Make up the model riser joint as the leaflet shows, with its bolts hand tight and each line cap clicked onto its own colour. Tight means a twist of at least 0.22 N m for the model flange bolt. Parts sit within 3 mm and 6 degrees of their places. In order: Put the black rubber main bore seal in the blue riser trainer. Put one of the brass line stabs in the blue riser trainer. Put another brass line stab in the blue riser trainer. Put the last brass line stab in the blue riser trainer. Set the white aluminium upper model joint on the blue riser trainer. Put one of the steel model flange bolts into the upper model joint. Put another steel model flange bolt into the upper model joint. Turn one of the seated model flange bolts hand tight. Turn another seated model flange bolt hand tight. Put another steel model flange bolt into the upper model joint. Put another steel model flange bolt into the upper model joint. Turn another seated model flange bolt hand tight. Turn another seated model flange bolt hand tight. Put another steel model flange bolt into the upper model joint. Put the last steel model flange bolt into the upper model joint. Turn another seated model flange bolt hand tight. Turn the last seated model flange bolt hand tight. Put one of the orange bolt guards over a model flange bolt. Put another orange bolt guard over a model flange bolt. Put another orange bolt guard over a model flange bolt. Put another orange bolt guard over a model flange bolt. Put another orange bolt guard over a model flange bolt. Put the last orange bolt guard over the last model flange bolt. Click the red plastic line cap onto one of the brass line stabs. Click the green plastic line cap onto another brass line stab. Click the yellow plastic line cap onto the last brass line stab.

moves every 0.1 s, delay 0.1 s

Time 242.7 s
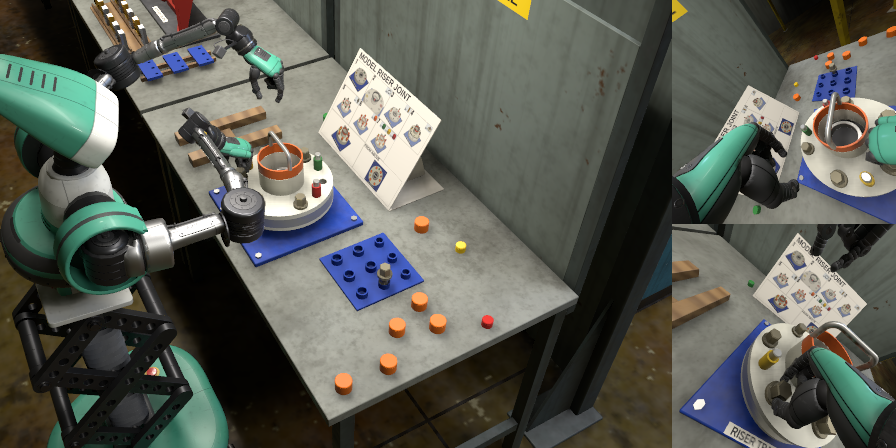C544 R436815624500600500588500548013t515529624i515568626m507545563r490542556l478541551e450771535 L456776656499600500405500530022t515479624i515427625m506457574r490460566l479461560e356759666

R500487500t500497500i500501500
R500471499t500494500i500505499m500499504r500498502l501499502
R500457498i500504500m500499506r500498506l501498505
R502452490499499500500t500496501i500503500m499500506l500499504
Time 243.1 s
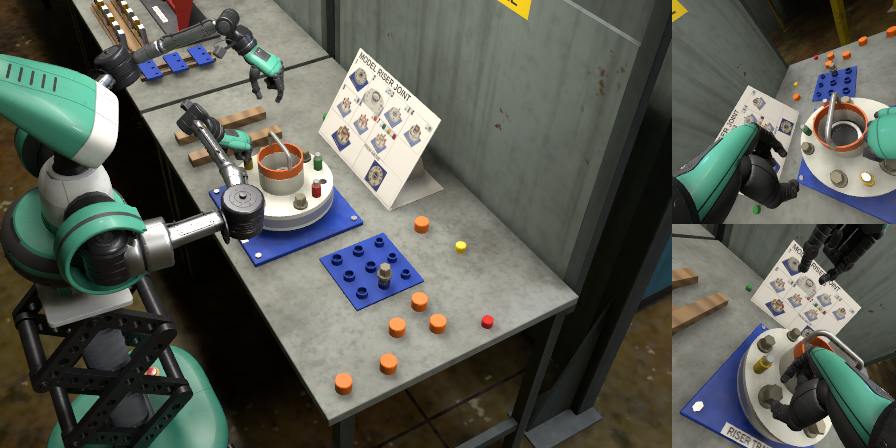C544 R436806624500600500588500548019t514524624i515571625m507545565r490541557l478541552e450769535 L456776656499600500405499530022t515479624i515427625m506457574r490460566l479461560e356759666

R506456480499497500500m499500506l500499502e509471482
R513477464500495500500m500499505r500500502l500500502e517477462
R519500451500493500500t501499500m500499504r500500502e521494445
R526513445500492500500m500500502r500500502
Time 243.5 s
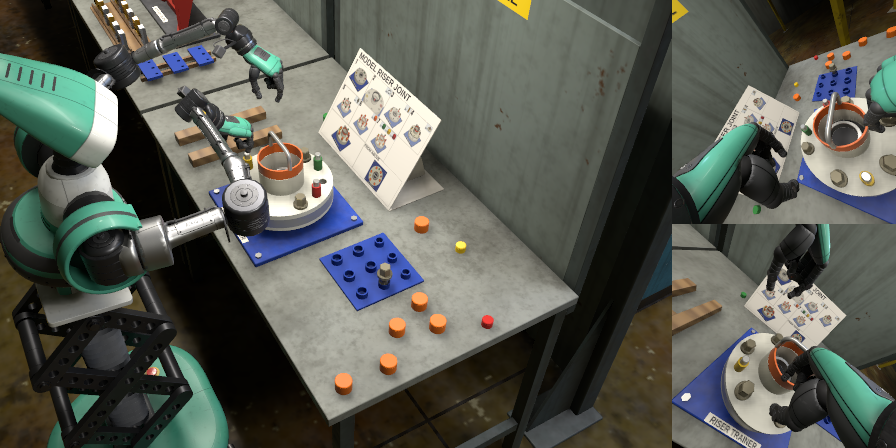C544 R439793613501600500585500553022t514521625i515573626m506544572r490540562l478539556e454759527 L455776657500600500405500530022t515479624i515427625m506457574r490460566l479461560e356759666

R530515447499492500500m500500501r500500502l500500502
R533515450499492501500m500500501r500500502
R536515453499492501500r500500502
R540515456499492500500l501500501
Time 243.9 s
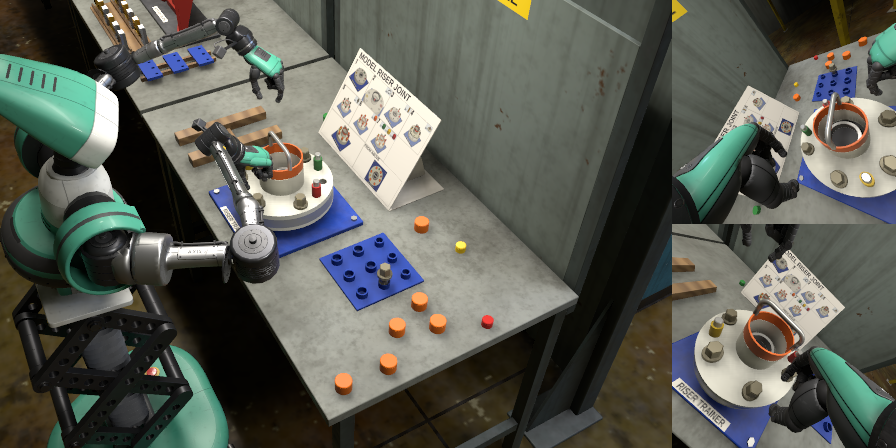C544 R452799591500600500578500563023t515521624i515573626m506543574r490540565l478539558e460764499 L456776656499600500405500530022t515479624i515427625m506457574r490460566l479461560e356759666

R543514459499493500500
R547514462500493500500
R549514464500493500500l500500501
R550513467499493500500
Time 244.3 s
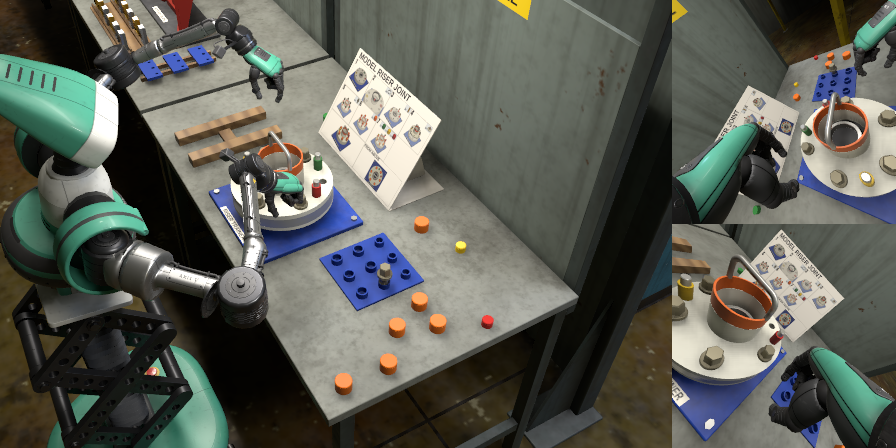C544 R471805574500600500571500571023t515521624i515573626m506543574r490540566l479539559e455768475 L456776656499600500405500530022t515479624i515427625m506457574r490460566l479461560e356759666

R552512470499493500500
R554512473500493500500
R555513475500494500500
R555512477500494499500
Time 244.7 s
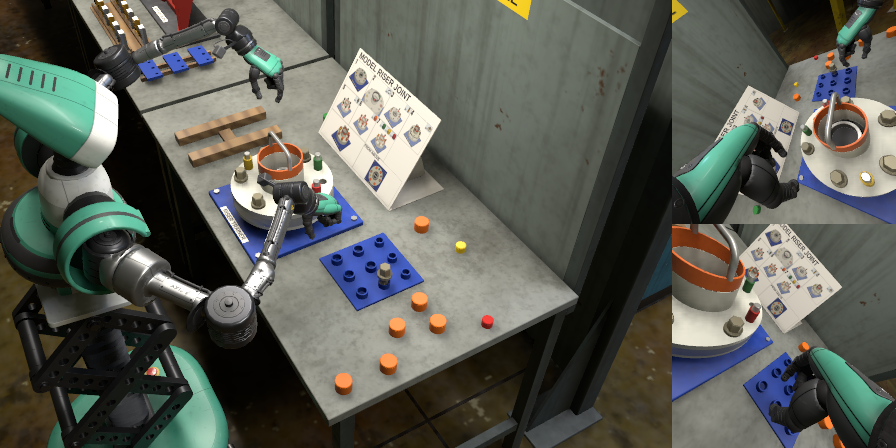C544 R493810562500600499563501578023t515521624i515573626m506543574r490540566l479539560e451770464 L456776656499600500405500530022t515479624i515427625m506457574r490460566l479461560e356759666

R556512479500494499500
R557511482500494500500e507501514
R555511484500494500500
R547511488500495499500
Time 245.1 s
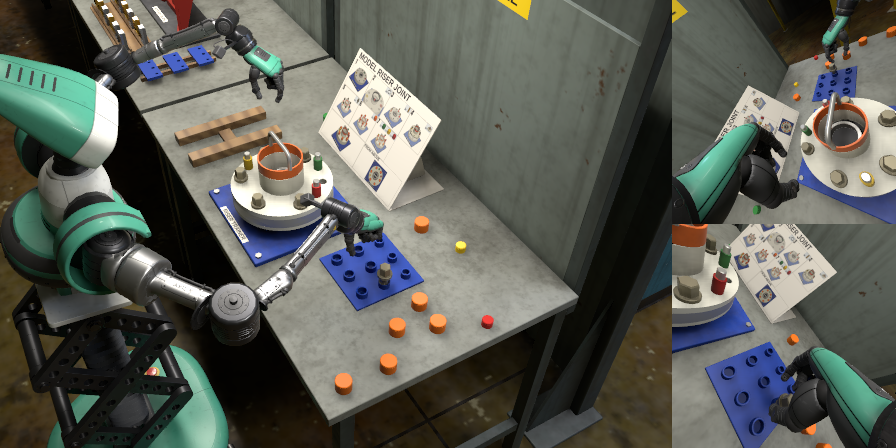C544 R517815553499600500556501583023t515521624i515573626m506543574r490540566l479539560e452772467 L456776656499600500405500530022t515479624i515427625m506457574r490460566l479461560e356759666

R535513491499497499500
R521512495499498499500
R510509498
R503505500
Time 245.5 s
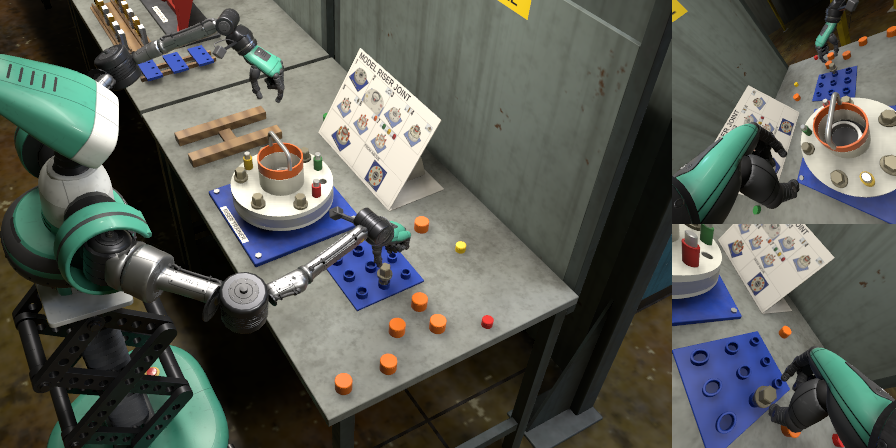C544 R531820550500600499552501585023t515521624i515573626m506543574r490540566l479539560e455774476 L456776656499600500405499530022t515479624i515427625m506457574r490460566l479461560e356760666

hold
hold
hold
hold
R499507501
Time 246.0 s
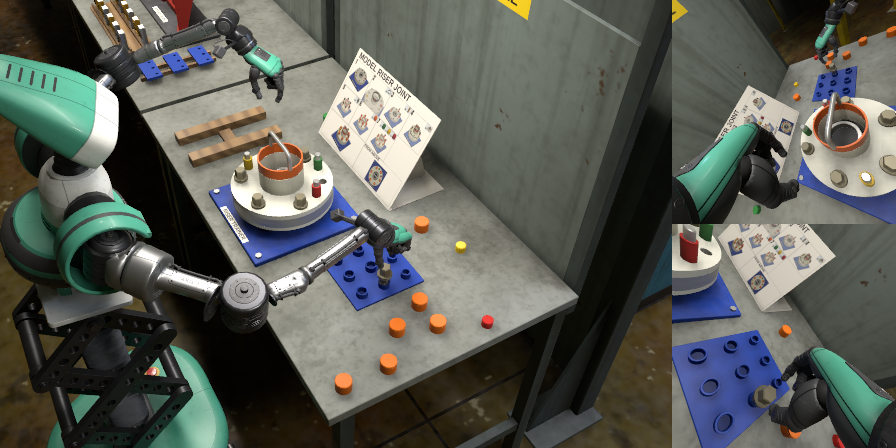C544 R531821550500600499552500585023t515521624i515573626m506543574r490540566l479539560e455774476 L456776656499600500405500530022t515479624i515427625m506457574r490460566l479461560e356760666

R499516503501500500500
R499520503
R499519502
R499515501
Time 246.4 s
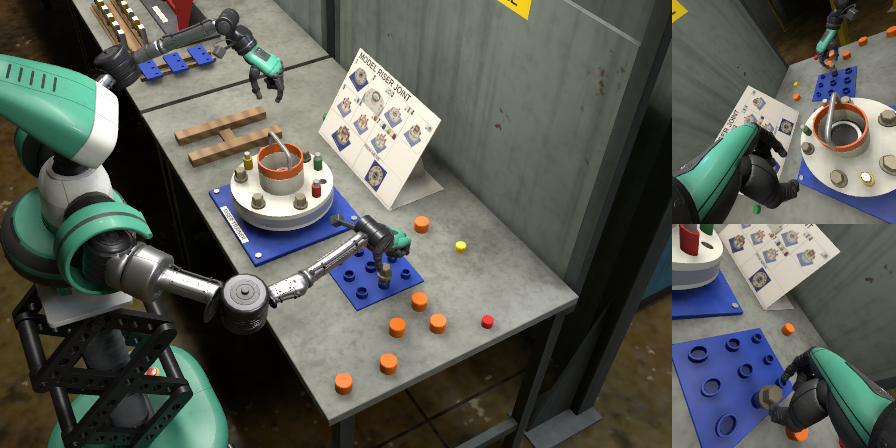C544 R531827551500600500552500585023t515521624i515573626m506543574r490540566l479539560e455777477 L456776656499600500405500530022t515479624i515427625m506457574r490460566l479461560e356760666

R499510500
hold
R500501500
hold
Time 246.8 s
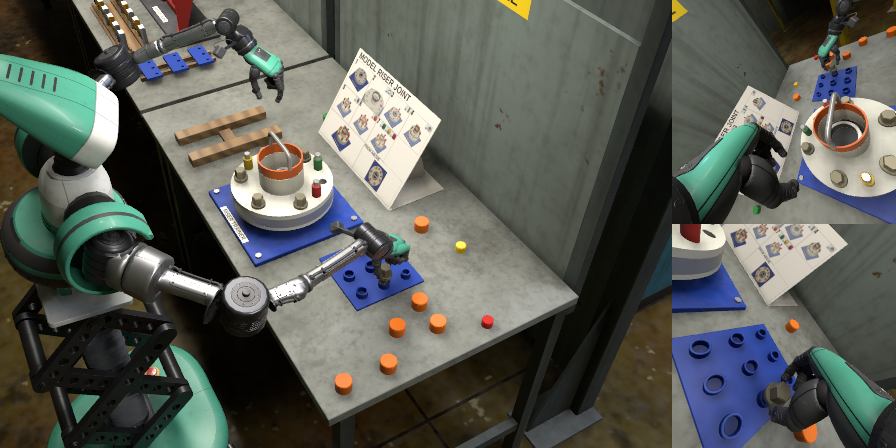C544 R531831551500600500552500585023t515521624i515573626m506543574r490540566l479539560e455778477 L456776656499600500405500530022t515479624i515427625m506457574r490460566l479461560e356760666

hold
R500500500t500503500i500497500 L497498495500497500500
Rt500509500i500491500 L493496490499493499500
R499501500t500504500i500495500 L489497484499488498500
Rt500506499i501493499m500500499r500500499l500500499 L486501480498485498500
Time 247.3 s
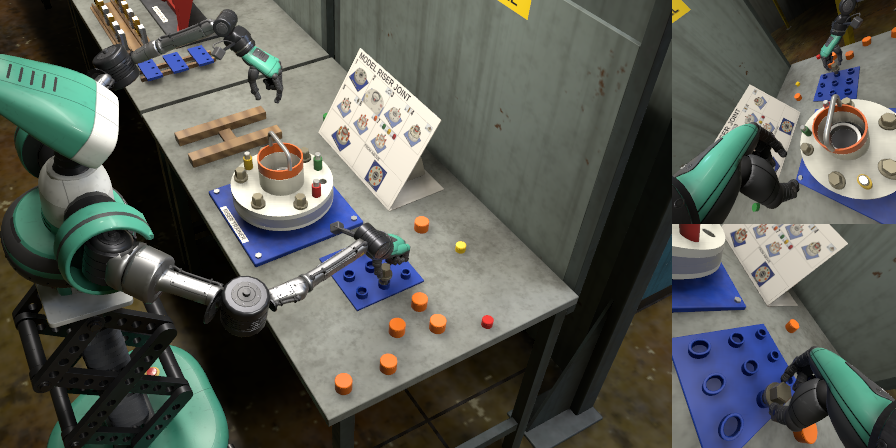C544 R531832551500600500552500585018t515524624i515570626m506543574r490540566l479539560e455779477 L455776654500600499403500526022t515479624i515427625m506457574r490460566l479461560e354759666

Rt501512497i502488497m500500497r500500497l500500497 L485504477498484498500
R500501500t501518495i502483495l501500497 L485505477498484498500
R500500500m500500497r500500497 L485505477498484497500
Rt501517495m500500497r500500497l501501498 L485505477498484497500
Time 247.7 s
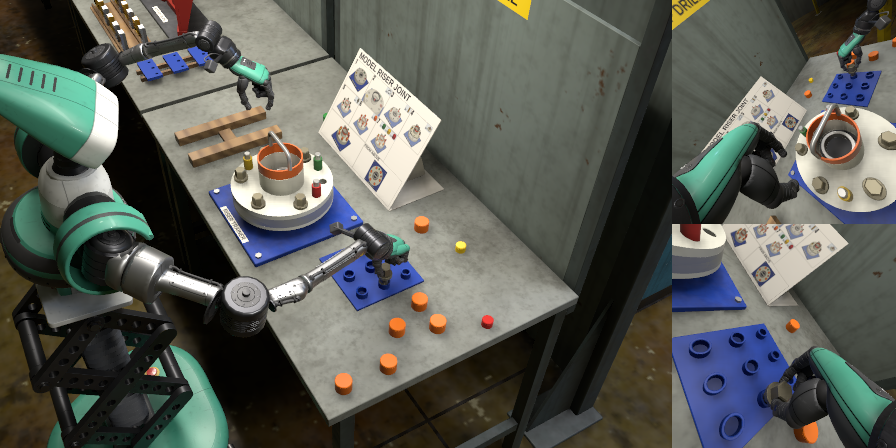C544 R531832551500600500552500585011t515528624i516564625m506543571r490540564l479539557e455779477 L449777645504600497400504503022t515479624i515427625m506457574r490460566l479461560e346760668

R500499500m500500497l500500498 L485507477499484498500
R500498500m500500497r500500497l500500498 L485510477499484498500
Rm500500497r500500497l500500498 L485513477499484498500e496498500
R500497500 L485517478499484498500e498499500
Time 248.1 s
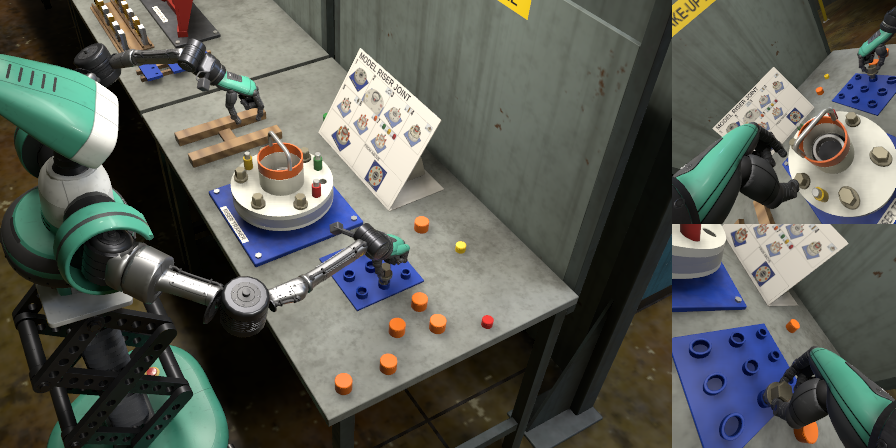C544 R530832551500600500552500585010t515529624i515564625m507544568r491540561l479540555e455779477 L443780636509600497403508479022t515479624i515427625m506457574r490460566l479461560e341761669

R500497500m500500497r500501497l500501498 L487521479499485498500e502502500
R500496500 L488527482500487498500
R500492500 L491530486500491499500
R500486501m500501498r499501499l500501499 L493531490500494499500
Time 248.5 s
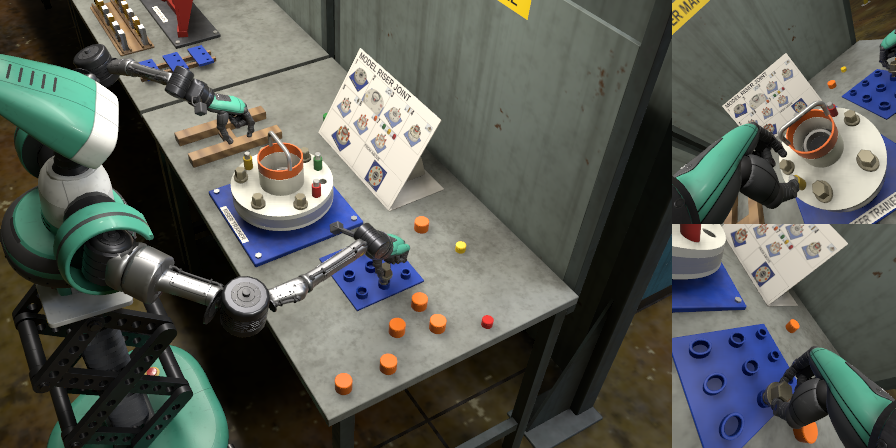C544 R531832551500600500552500585010t515529624i515564625m507544565r491541557l479541552e455779477 L437789627513599499410511458022t515479624i515427625m506457574r490460566l479461560e341761669

R496477507500502500500 L496528494500496499500
R491470515500505500500 L497523497
R484469528500510500500r500502499l500500499e503485503 L498515499500499500500
R478472540500514500500e505485510 L499509500
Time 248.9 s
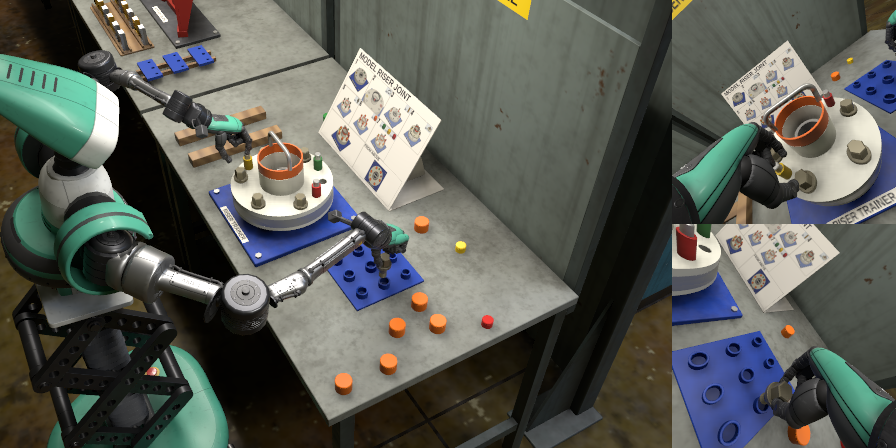C544 R529823554500600500555500584011t515529624i515564625m507545563r490542556l478542552e455776477 L436801624514599500413512452022t515479624i515427625m506457574r490460566l479461560e342766669

R474475548500516500500e506488518
R473476549500517500500e507490525
R473477549500517500500e507489530
R473477549500517500500e506489536
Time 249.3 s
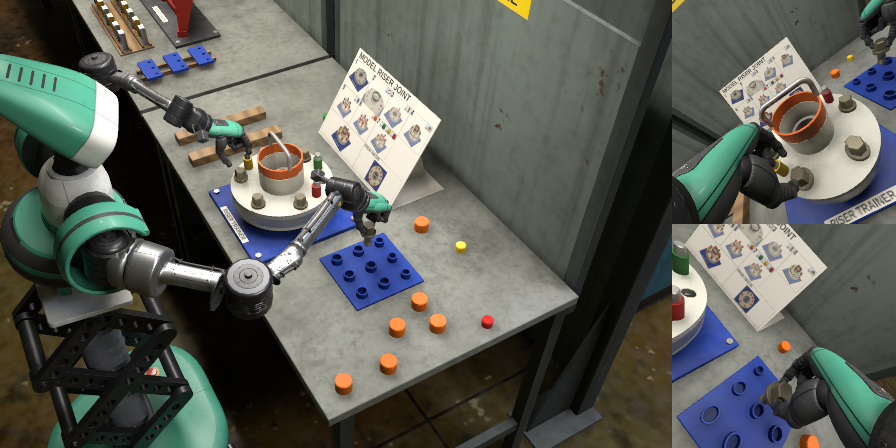C544 R519813572500600500572500569011t515529624i515564625m507545563r490543556l478542551e458770484 L436804624514599500413512452022t515479624i515427625m506457574r490460566l479461560e342767669

R472478549500517500500e504489541
R472477549501517500500e502487546
R472480548500517500500e498487549
R472482549500517499500e494488554
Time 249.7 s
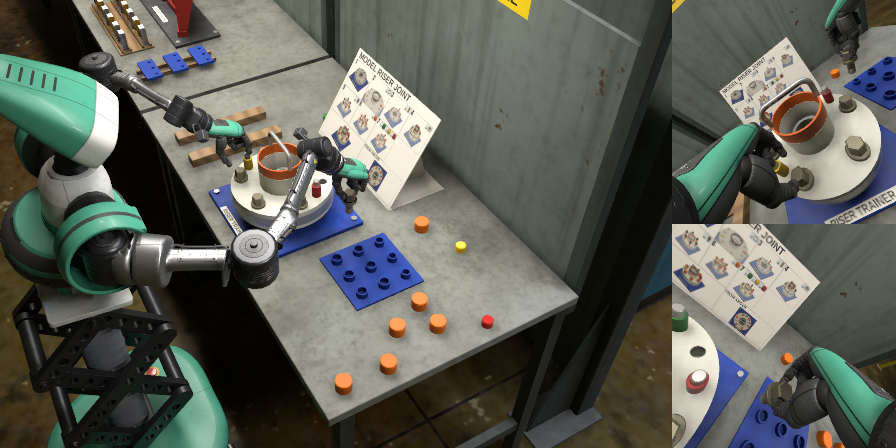C544 R508804593499600500587500549011t515529624i515564625m507545563r490543556l478542551e460766500 L436804624514599500413512452022t515479624i515427625m506457574r490460566l479461560e342767669

R472485550500518499500e488488558
R472491549500517500500e483491559
R476500541500514500500e481496550
R483509530500511499500e483501537 L499500499
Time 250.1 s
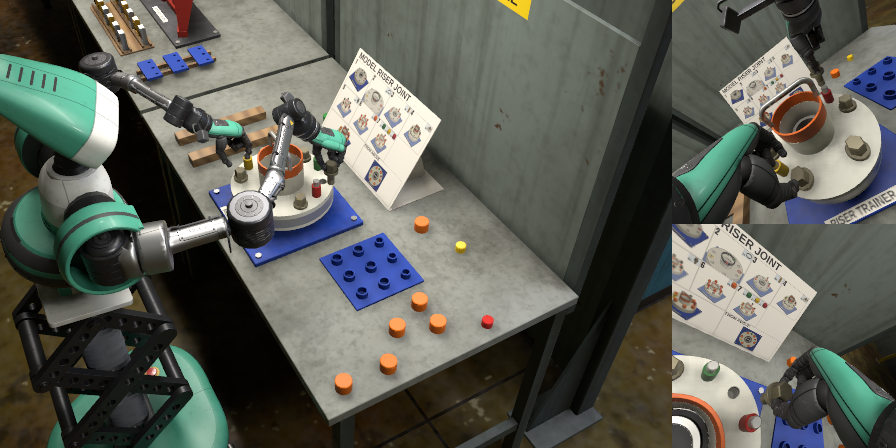C544 R496799614499600500597501526011t515529624i515564625m507545563r490543556l478542551e455761524 L436804624514599500413512452022t515479624i515427625m506457574r490460566l479461560e342767669

R491511516e489503520
R496510505500502500500e496504508
R499504500
hold
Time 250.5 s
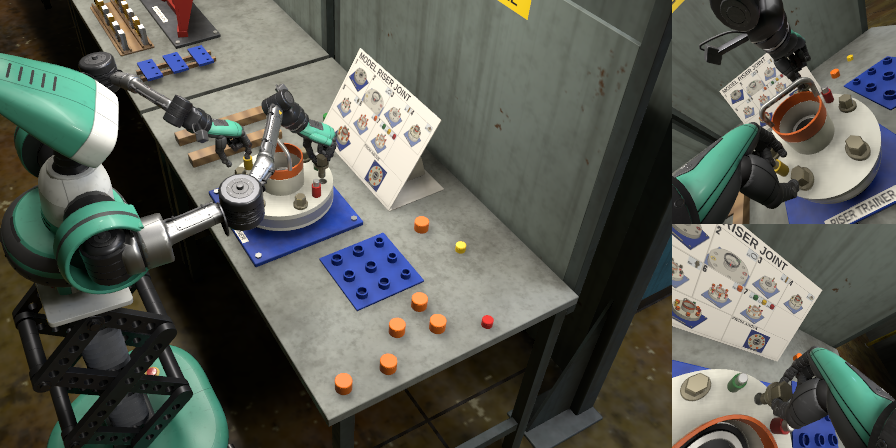C544 R491803623500600500599500516011t515529624i515564625m507545563r490543556l478542551e450762535 L435803624514599500413512452022t515479624i515427625m506457574r490460566l479461560e342766669

hold
R499499500
hold
hold
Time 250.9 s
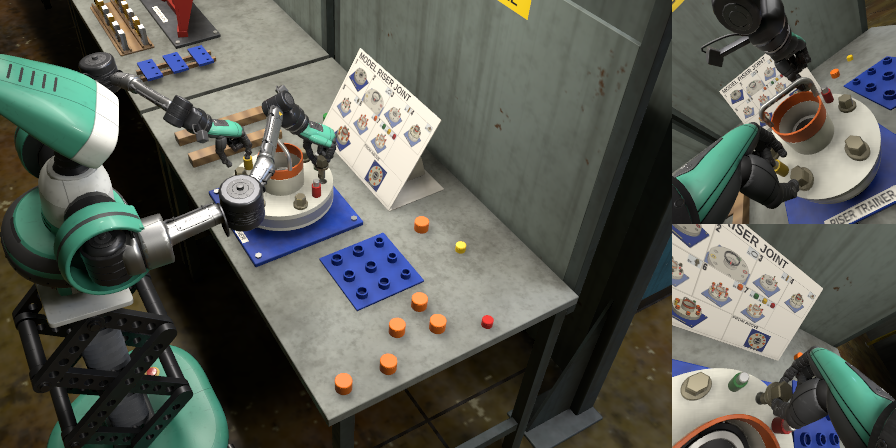C544 R491804623499600500599501516011t515529624i515564625m507545563r490543556l478542551e450762535 L435804624514599500413512452022t515479624i515427625m506457574r490460566l479461560e342767669

hold
R500500500 L500501500
R501502501 L500502500
R501503501 L500504500
R501503501 L500505500
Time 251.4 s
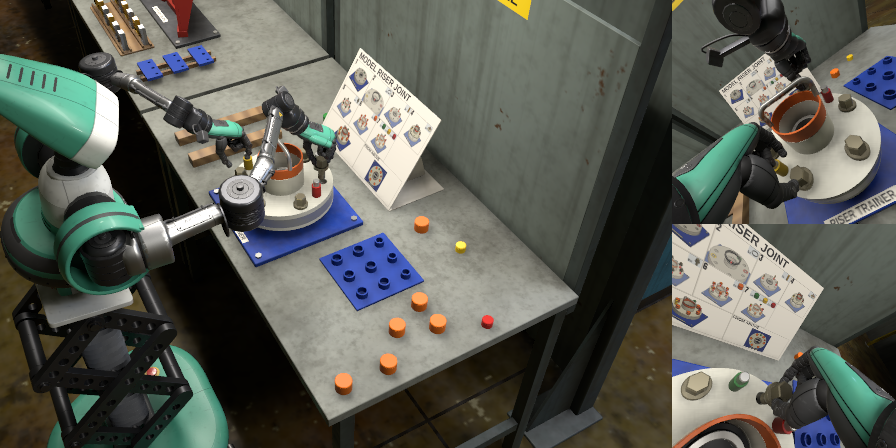C544 R492804623499600500599501516011t515529624i515564625m507545563r490543556l478542551e450763535 L436804624514599500413512452022t515479624i515427625m506457574r490460566l479461560e342767669

R500503501 L500505500499500500500
R500503501 L500505500
R500503501 L500506500
R499503500 L500506499
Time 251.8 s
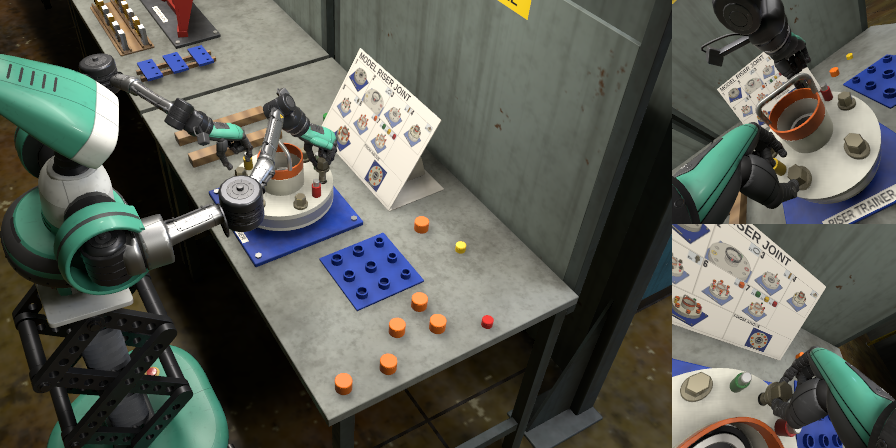C544 R492806623499600500599501516011t515529624i515564625m507545563r490543556l478542551e450763536 L436806624514599499413512452022t515479624i515427625m506457574r490460566l479461560e341768669

R499502500 L501505499
R500502499 L501505500
R500503500 L500505500
R500503500 L499505500
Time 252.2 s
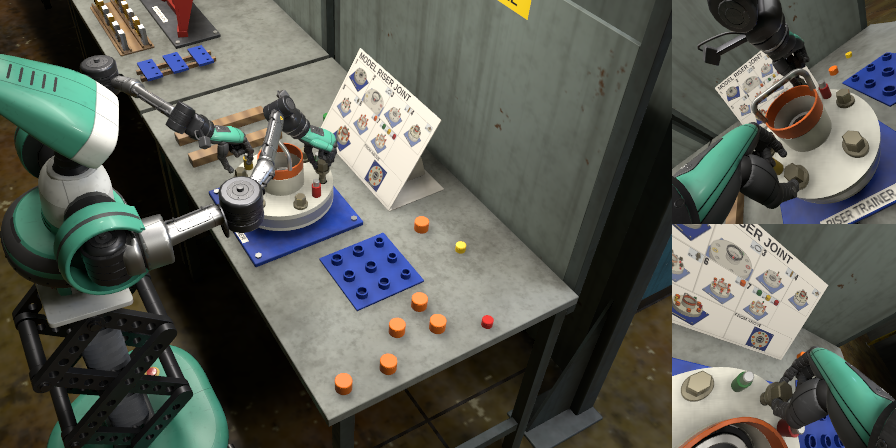C544 R492808623499600500599501516011t515529624i515564625m507545563r490543556l478542551e449764536 L436809624514599499413512452022t515479624i515427625m506457574r490460566l479461560e342769669

R499503500 L499505500
R499503499 L499506500
R500503499 L500506499e502498499
R500503500 L500505499
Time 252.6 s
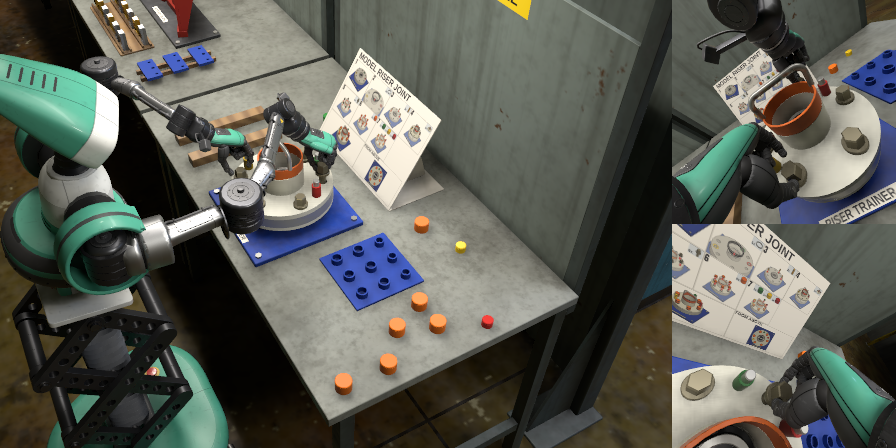C544 R492810623500600500599500516011t515529624i515564625m507545563r490543556l478542551e450765536 L436812624514599499413512452022t515479624i515427625m506457574r490460566l479461560e341770669

R499504500 L500504500
R499504500 L499504500
R500504500 L499503500
R500504500 L500503500
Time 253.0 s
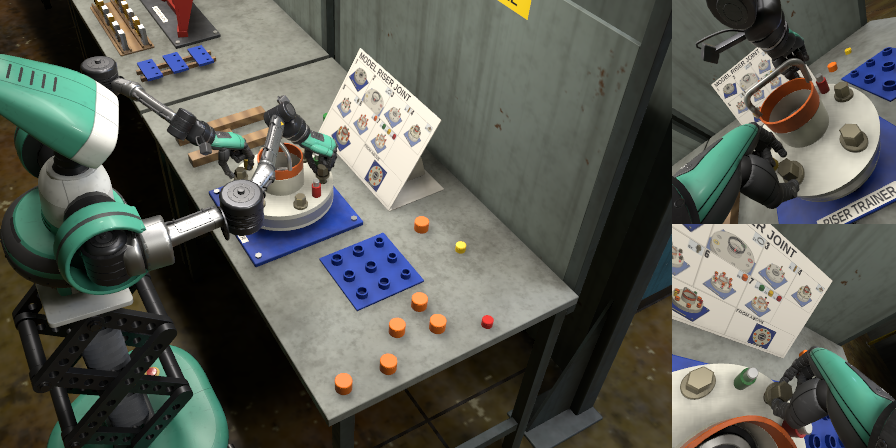C544 R492812623500600500599501516011t515529624i515564625m507545563r490543556l478542551e449766536 L436814624514599499413512452022t515479624i515427625m506457574r490460566l479461560e341770669

R499504499 L500502500
R499504499 L500501499
R500504499
R500504500
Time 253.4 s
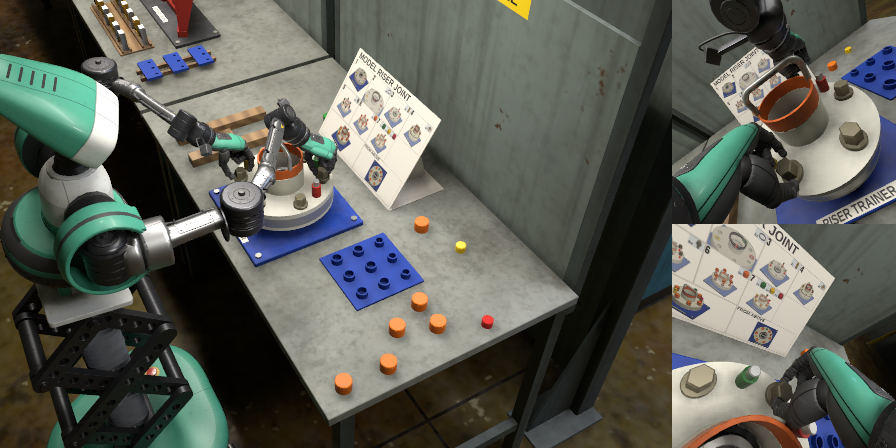C544 R492814623500600500599501516011t515529624i515564625m507545563r490543556l478542551e450767536 L436815624514599499413512452022t515479624i515427625m506457574r490460566l479461560e341770669

R499503500 L499500500
R499501500
hold
hold
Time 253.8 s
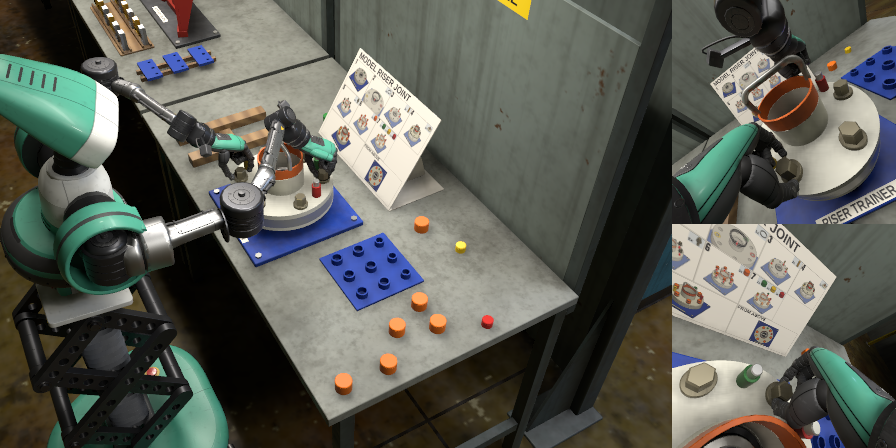C544 R492816623500600500599500516011t515529624i515565625m507545563r490543556l478542551e449768536 L436815624514599499413512452022t515479624i515427625m506457574r490460566l479461560e341770669

R508502499500500503500t501511498i502488497 L492499498t500502500i500498500
R516502500501501506500t500503499i500497499 L485499495
R517502505500501507500t500501499i500502500 L489499490
R515502511500501506500t500505499i499506501 L497501486501500501500
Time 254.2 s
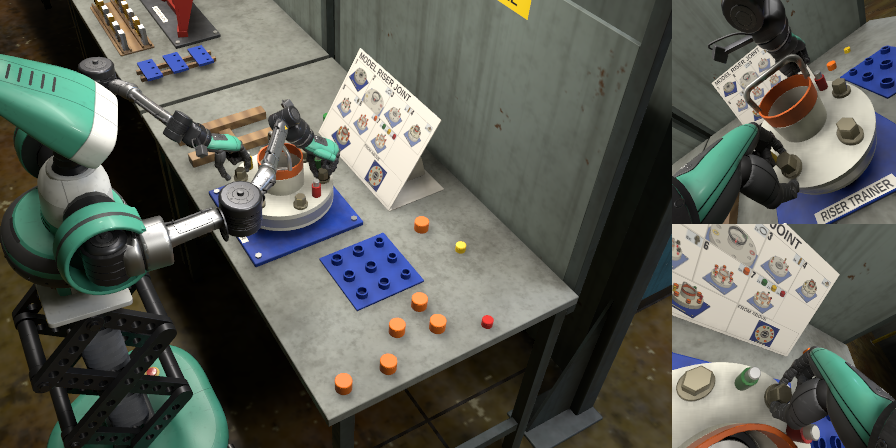C544 R494816624495600500599505516015t515523625i516560624m507545562r490543556l478542551e448768537 L433815623515599499413512452026t515480624i515421626m506457574r490460566l479461560e339770669

R515502513500500505500t501508499i499506501 L498501484i501511499
R517500509500500503500t501509499i500505501 L493501484i501514499
R512499504500500502500t499505498i500507500m500499502r500499502l500499501 L492500487i501516499
R496498502t497500499i500507500m500499506r500498504l500499504 L502500493i500516499
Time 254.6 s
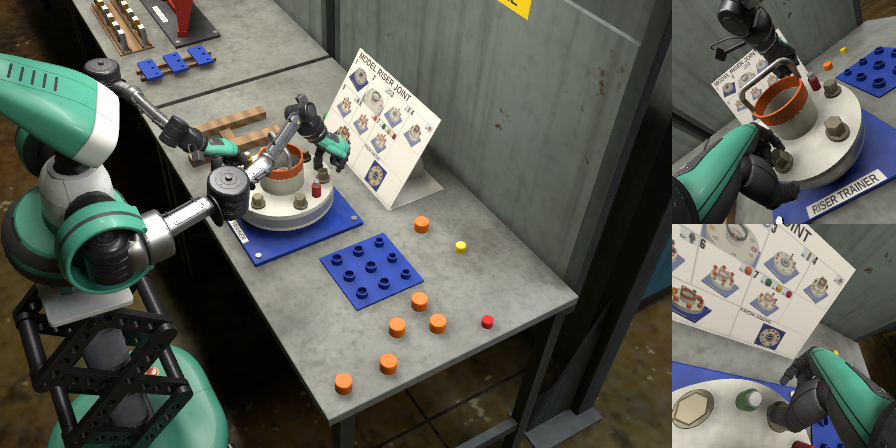C544 R499817629487599500598513516021t517520625i515567625m507545562r490543556l478542551e439766550 L432815618514599500413512452029t515481624i515416625m506457574r490460566l479461560e343771668

R482498504t497496500m500499509r500496505l500499503 L514500500i500512499
R478500503i500503500m500499507r500498506l501499505 L522500503i500501500
R484501492m500500505r500500504 L515500513i500495501
R492500474t500499500r500501503l500500503e532503457 L502500527i500493501
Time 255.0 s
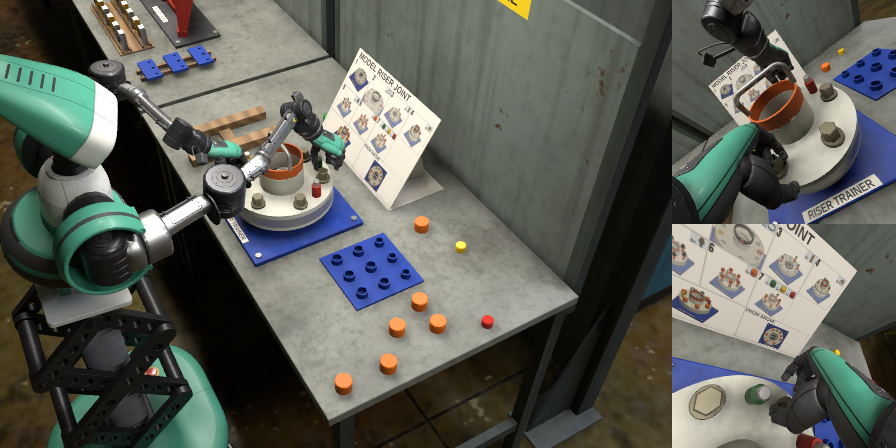C544 R494816630486599500598513516024t514520624i515574625m507543571r490540561l478540555e440767549 L436815617513599500413512452021t515481624i516432625m506457574r490460566l479461560e348772667

R499499465m499501502r500500502l500500502 L490499532
R513498474r500500502 L477499517
R524499490m500500501r500500502 L472499500
R513500506500500501500l501500501 L489500491e498497500
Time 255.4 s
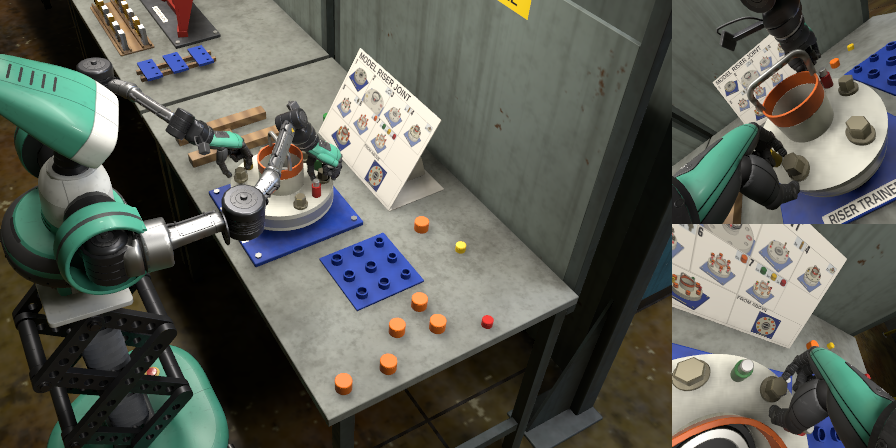C544 R494816619487599500598513515025t514519624i515575625m506544574r490540565l478540558e450768534 L433815627514599500413512452025t515481624i516426625m506457574r490460566l479461560e336771669

R497500516 L507501487i500501500
R496499520t502501500 L512501483
R503499519t506503500l500499501 L506500480i502506499
R509498515t509508500 L497499480i502510499
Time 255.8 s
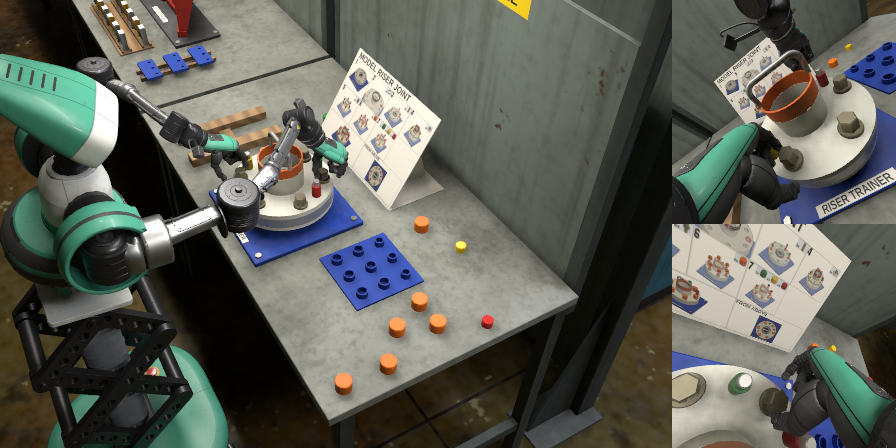C544 R497817624485599500598514516032t508512624i515575625m506543574r490540566l479540559e446768541 L432815623514599500414512451028t515481624i513418626m506457574r490460566l479461560e339770669

R513498511t508513500 L491500483i502513499
R511499505t503514500 L490500487i501516499
R505499500t499512499e479495519 Li500516499
Re492498508 Li500509499
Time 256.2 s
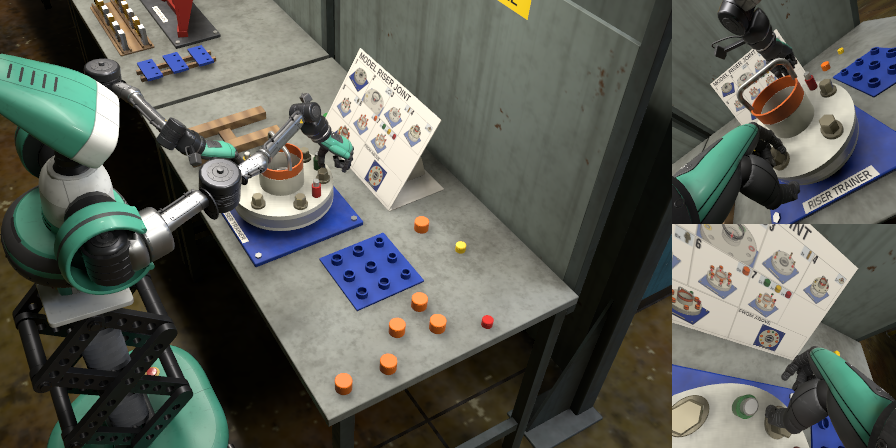C544 R501817629485599500598515515024t519520624i515575625m506543574r490540566l479539560e434765554 L430815617514599500413512452025t515481624i516425625m506457574r490460566l479461560e343771668

Rt497498500 Li499498500
Rt497495500 Li499494501
Li499493501
Rt498495500
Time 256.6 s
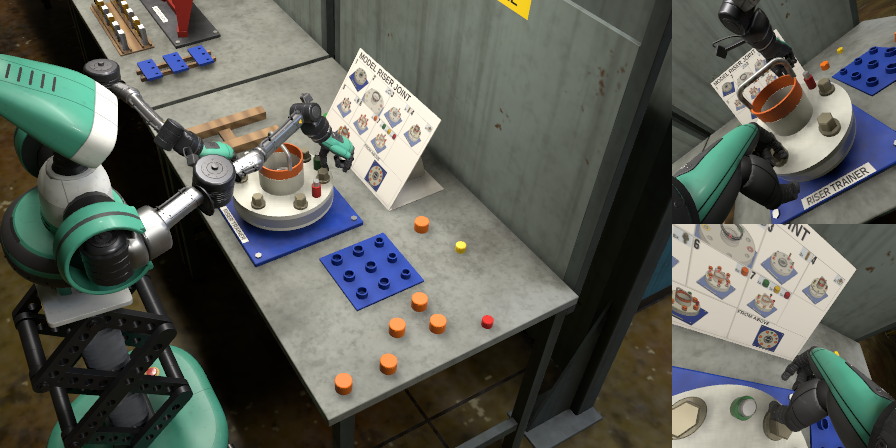C544 R501816629486599501598514515021t517523624i515575625m506543574r490540566l479539560e432765556 L429815616514599500413512452023t515481624i515429625m506457574r490460566l479461560e343771668

R499499500t497495501
R494498503500499499500 L506499500
R486498503500497498500t497495501e530506472 L513500502499500500500i500498500
R482499502501496497500 L517500503
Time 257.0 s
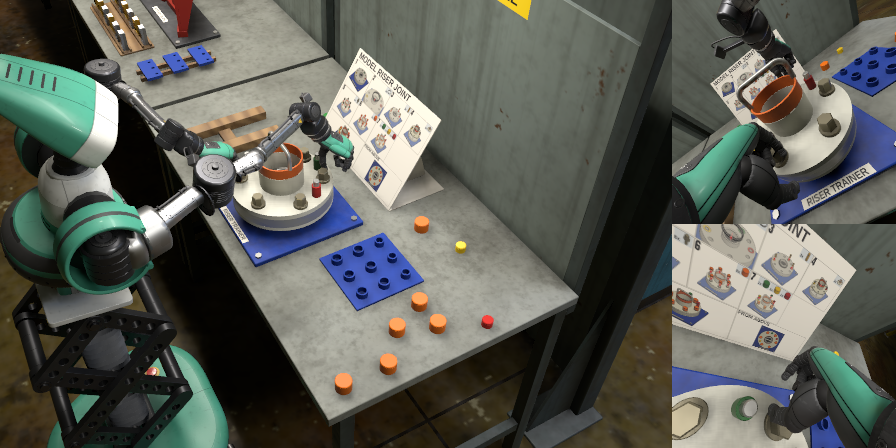C544 R500816630486599500598513516025t516519625i515575625m506543574r490540566l479539560e433765555 L430815616514599500413512452024t515481624i515427625m506457574r490460566l479461560e344771668

R481502500501496498500t500500499 L518500502
R483499496501495499500t501502499 L513499508
R490499478501493500500t501502500 L502499525
R501499464501492500500 L490500534i500501500
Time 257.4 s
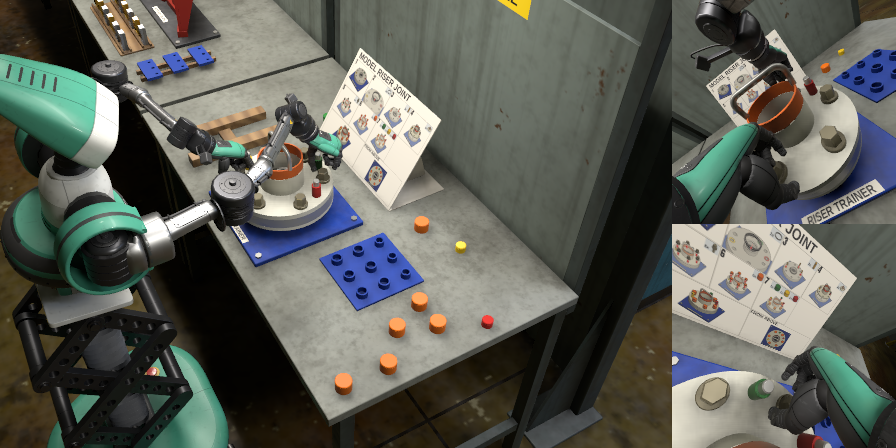C544 R493816629490600501597509522027t514518624i515575625m506543574r490540566l479539560e444768543 L437815618513599499413511452025t515481624i515425625m506457574r490460566l479461560e347772667

R518499474501491501500 L477500520
R526500493500490501500 L473499501e473494502
R512500509500491501500 L489500491
R494500517501491500500 L506501487
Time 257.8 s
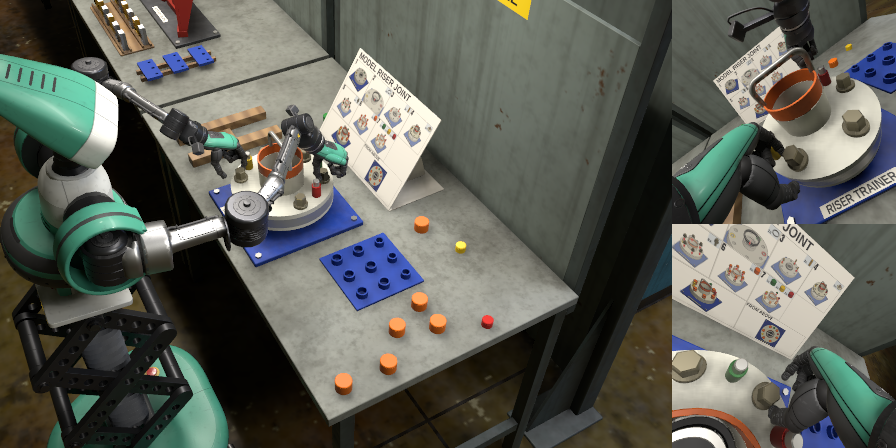C544 R498816620490600500594509534026t515519625i515575625m506543574r490540566l479539560e452769531 L430815626514599499413512452026t515481624i515423626m506457574r490460566l479461560e334770669

R489500520501490500500 L510501482
R495499521501491500500t507504500 L505500479i502507500
R504499521501495500500t510509500 L496500478i503511499
R507498519t510514499 L493500482i502515499
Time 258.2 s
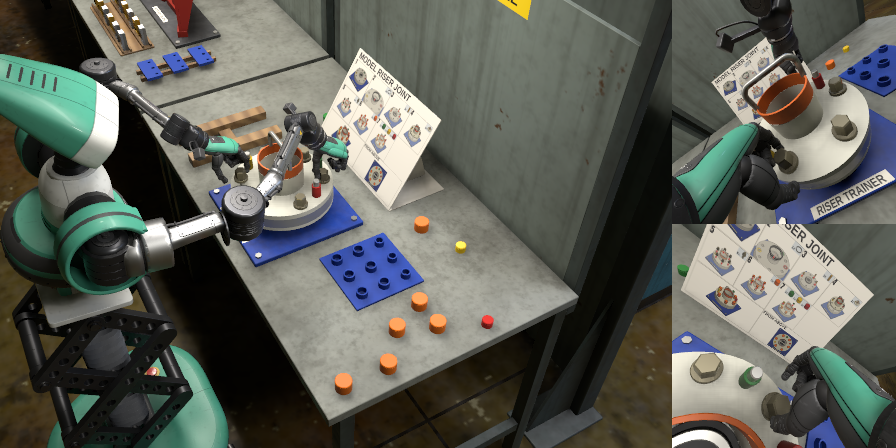C544 R496816627489599499588510547036t509508624i515575625m506543574r490540566l479539560e449770536 L432815621514599500413512451030t515481624i514416626m506457574r490460566l479461560e341771669

R491499508t505517498e498496502 L508500493i501516498
R475499493t501512498 L524500506i500510499
R485500471t497500500 L517500524i500499500
R505500460t496496501 L497500534i499495501
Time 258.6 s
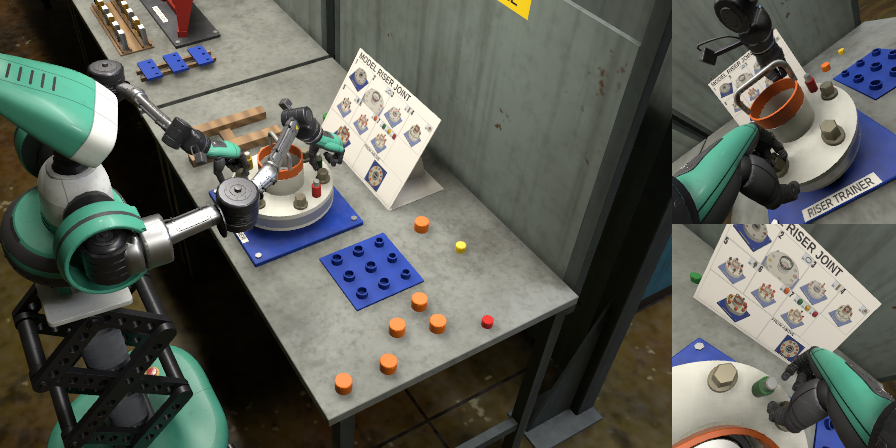C544 R492816631490600500587509548021t519523623i515575625m506543574r490540566l479539560e448769538 L435816618513599499413511452022t515481624i516431624m506457574r490460566l479461560e346772668

R522500475 L477499523i499494501e461492504
R525500497 L471499503
R509499511 L488500492
R492500515t500499500 L507501487
